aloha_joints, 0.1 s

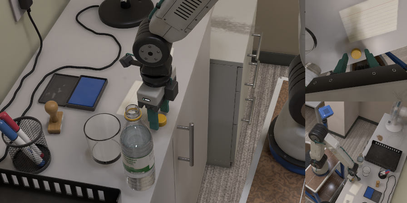R joints -11 4 142 0 34 -166, 574 34 21, 0 0 -100, -5 -100 0, 51. Camera 242 795 890, 29 -65 -70, -93 -36 -6
[-0.188, 0.066, 2.479, -0.004, 0.600, -2.903, 0.46]

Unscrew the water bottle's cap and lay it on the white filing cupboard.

[-0.188, -0.008, 2.453, -0.003, 0.699, -2.903, 0.46]
